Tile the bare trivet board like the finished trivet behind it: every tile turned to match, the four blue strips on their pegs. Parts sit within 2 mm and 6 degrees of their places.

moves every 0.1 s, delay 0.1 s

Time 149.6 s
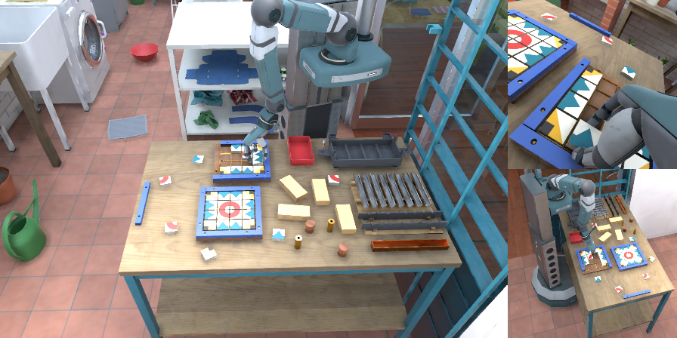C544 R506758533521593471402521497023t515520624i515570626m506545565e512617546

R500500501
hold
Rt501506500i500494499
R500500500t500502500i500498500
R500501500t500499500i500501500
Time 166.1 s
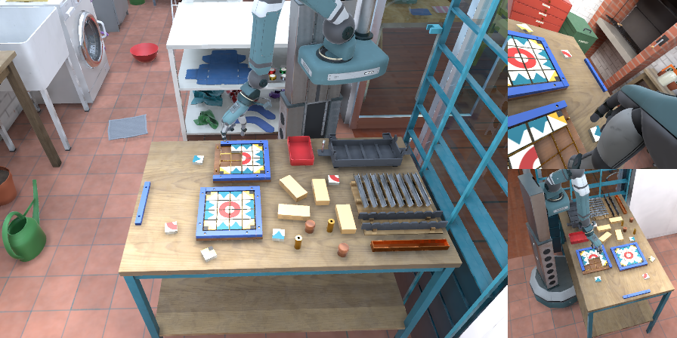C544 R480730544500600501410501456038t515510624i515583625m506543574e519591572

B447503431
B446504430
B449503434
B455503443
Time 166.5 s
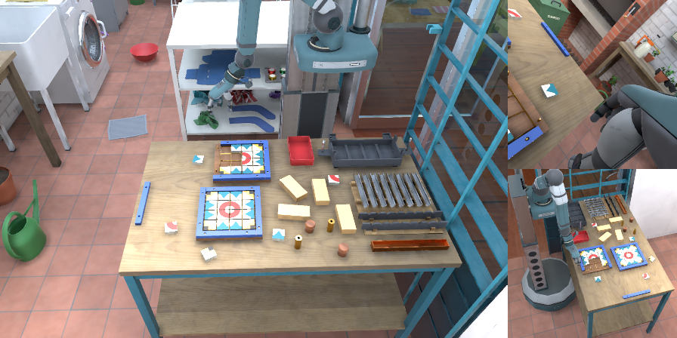C544 R465730587501600500403501476038t515510624i515583625m506543574e510591606

B465502455
B476501470
R500500498 B490501488
R500500498 B502500491
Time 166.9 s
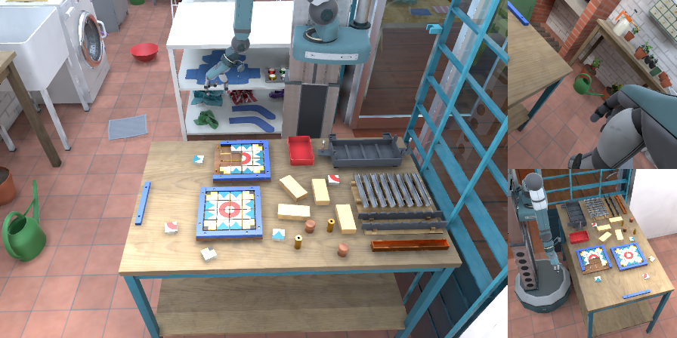C544 R461730613501600500401501487038t515510624i515583625m506543574e508591623

R500500498 B513500480
R500500499 B521500462
R500500501 B528499447
B534498435
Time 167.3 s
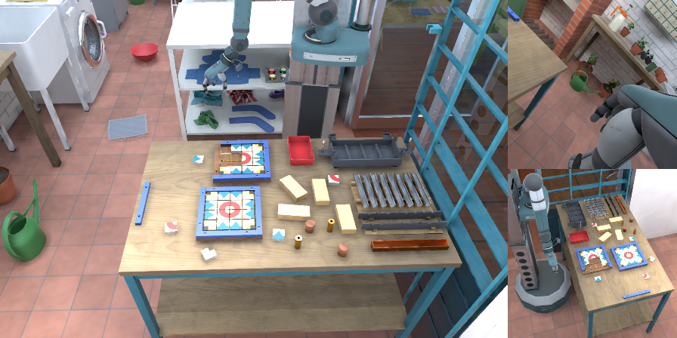C544 R460729614500600500400500492038t515510624i515583625m506543574e506591621

B538498429
R499500500 B540498427
B538498428
B536498433
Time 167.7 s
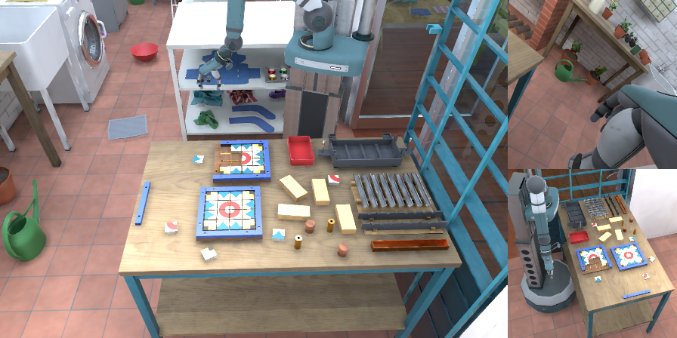C544 R453729621501600500401500512038t515510624i515583625m506543574e500591620

B531498443
R500500500 B524499455
R500500500500500501500 B515499471
R501500501
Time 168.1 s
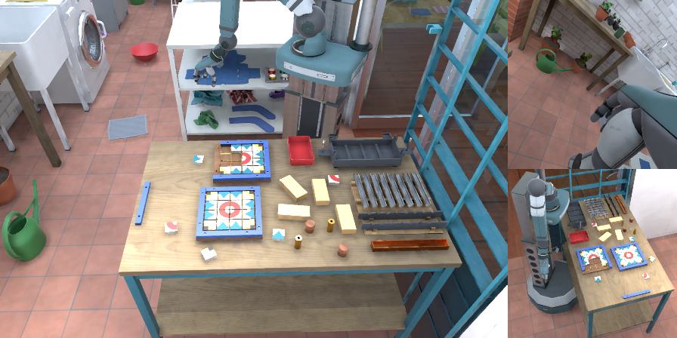C544 R447730629501600500405500530038t515510624i515583625m506543574e493591619

R501500500
hold
hold
hold
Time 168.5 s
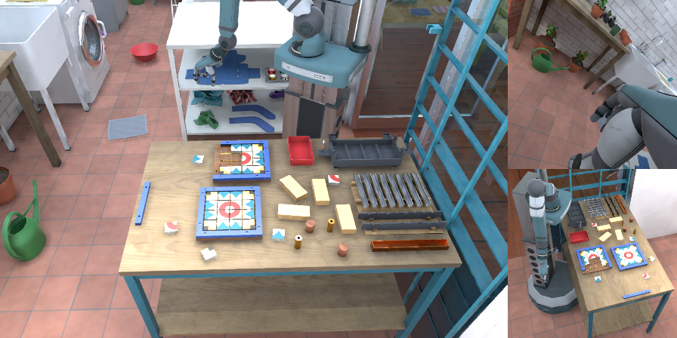C544 R447730630500600500405500531038t515510624i515583625m506543574e493591619

hold
hold
R498497483500496500500
R495494464499492500500
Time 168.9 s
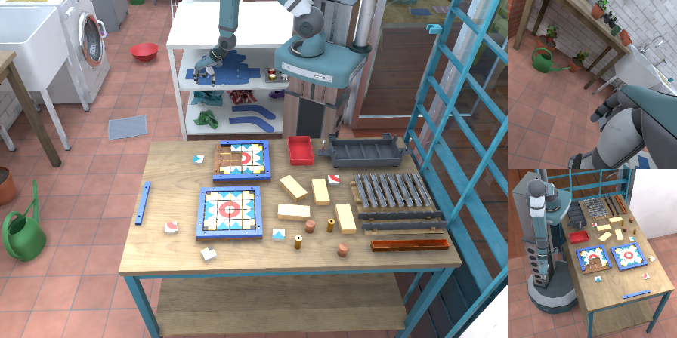C544 R447729629500600500405500530038t515510624i515583625m506543574e493590618

R494494448499489501500
R496497438498486501500
R500500433498485500500
R503501431498485500500
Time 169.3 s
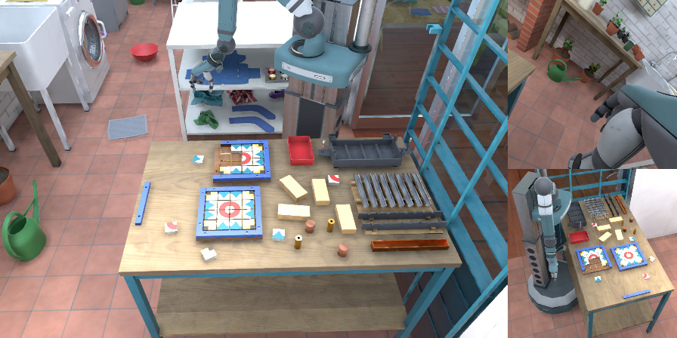C544 R446728607499600498401499513038t515510624i515583625m506543574e492589604

R508501430498485500500
R513502430498484500500
R518503431497484500500
R522503433497485500500
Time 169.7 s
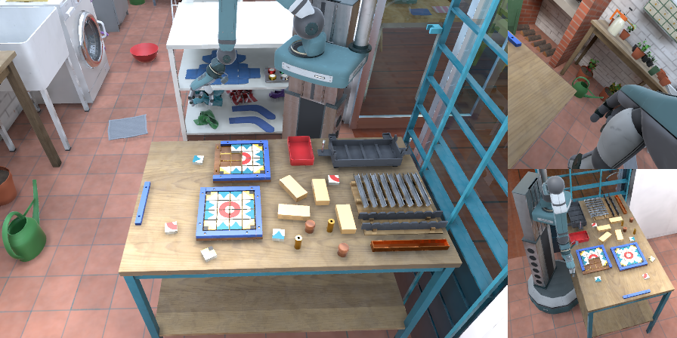C544 R450728580500600496401500490038t515510624i515583625m506543574e493589589

R526503435497484500500
R531504436497484500500
R536504438497484499500
R539504441498484499500
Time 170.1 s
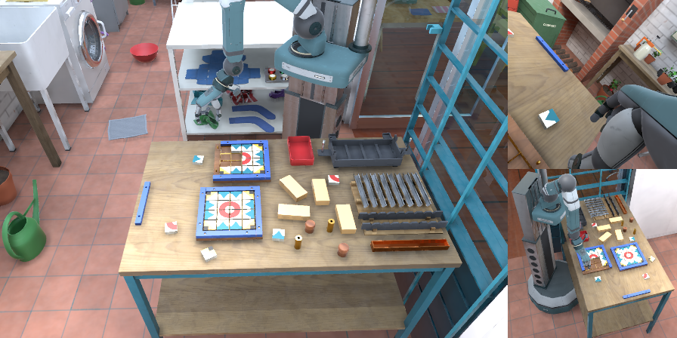C544 R461730554501600493405499468038t515510624i515583625m506543574e497590573

R543504444498484499500
R547505447498484499500
R551505450498483499500
R554505454498483499500
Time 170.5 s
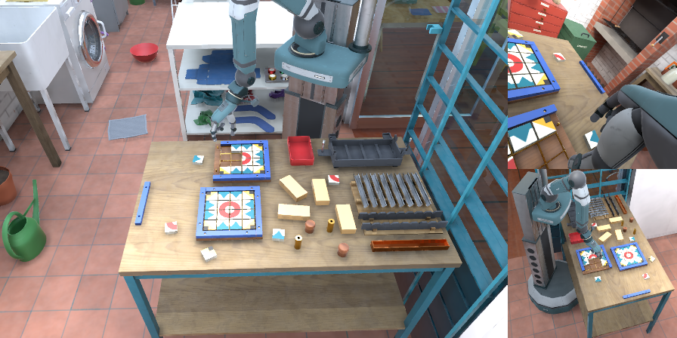C544 R479732532504600492416499446038t515510624i515583625m506543574e505592557

R558506458498484498500
R560506462498484498500
R563506467498483498500
R565506471498483498500
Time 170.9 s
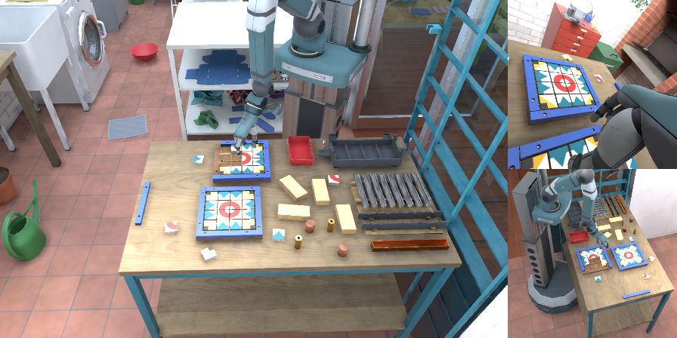C544 R503734516509599491431499428038t515510624i515583625m506543574e518594544

R566506476498483498500
R568507481498483498500
R569508487499483497500
R570508491499483497500
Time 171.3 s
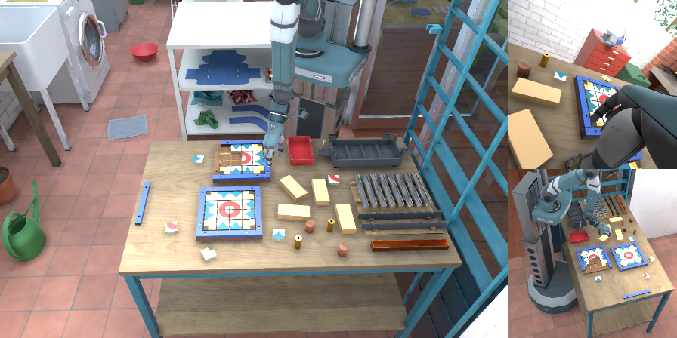C544 R529737508513599492451499413038t515510624i515583625m506543574e534598534

R571508497499482497500
R570509502499482497500
R569510507499482497500
R566512511500483497500
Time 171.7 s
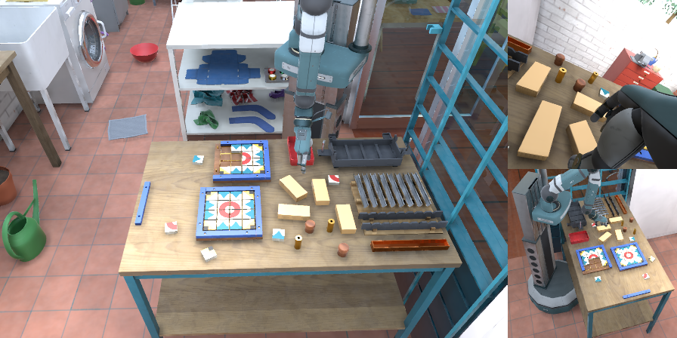C544 R557740508518598495474500403038t515510624i515583625m506543574e554602528

R555513513500486497500
R541512512500489498500
R523508507
R510503503500498499500
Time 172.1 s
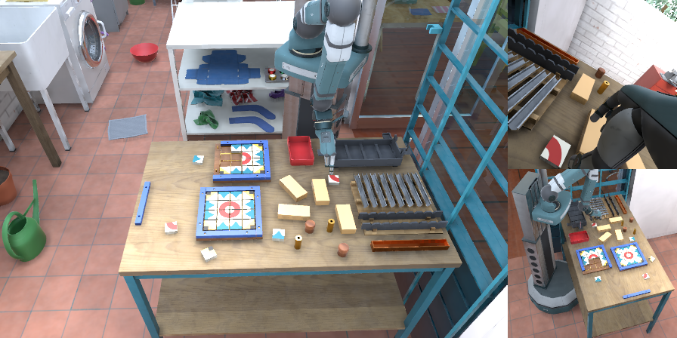C544 R577745513521598499493500400038t515510624i515583625m506543574e568608526

hold
hold
hold
R500500500
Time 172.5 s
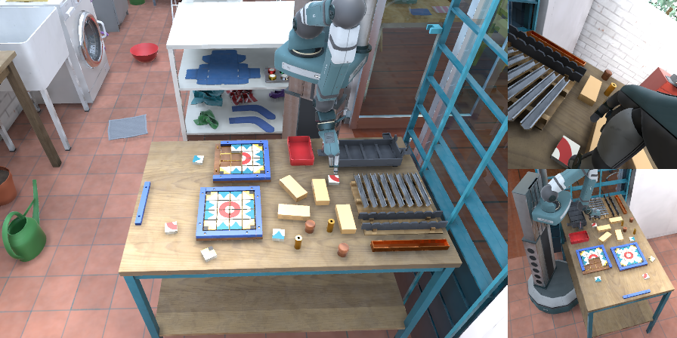C544 R579745513521598499494500400038t515510624i515583625m506543574e569608526

R500507501
R502520504500499500500
R503530506
R503531506500499500500
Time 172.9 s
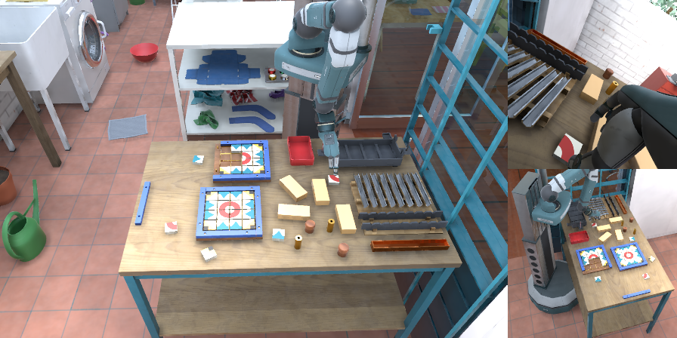C544 R579751514521598499494500400038t515510624i515583625m506543574e571616523

R501523505500499500500
R500511503
hold
hold
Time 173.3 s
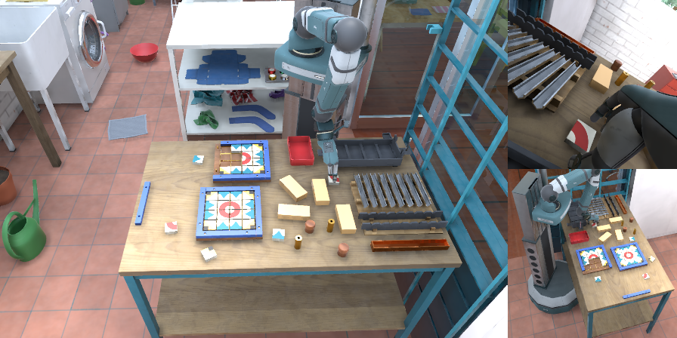C544 R580759516521598499495500400038t515510624i515583625m506543574e572624520

R501499494
R501498489
R501498491
hold
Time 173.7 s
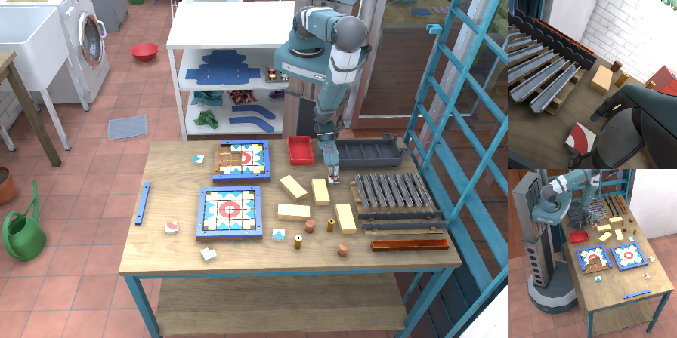C544 R580759514521598499495500400038t515510624i515583625m506543574e572623521

hold
hold
R499506501t500505500i500495500
R499511501
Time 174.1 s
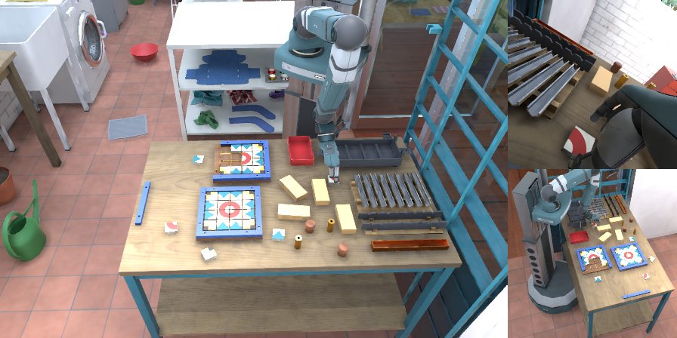C544 R580759513521598499495500400037t515511624i515583625m506543574e572623521

R500512500500501499500i500495500
R500510500t500504500i500495500
R500507500499500500500i500495500
R499504500t500504500i500495500
